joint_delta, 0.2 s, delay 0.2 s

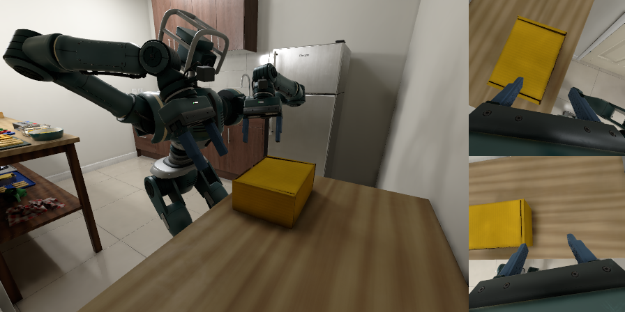R joints -7 123 18 114 -64 56 17, 456 -319 172, 48 14 -87, 28 -96 0, 78. L joints 101 18 -76 104 -89 79 15, 416 -71 153, 24 -42 -87, -95 -30 -12, 90. Torso joints 280. Base. Camera 745 -599 313, -60 73 -33, 77 64 0

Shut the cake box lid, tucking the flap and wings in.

R500500500500500500500511 L526577544610521512686500 B500500500
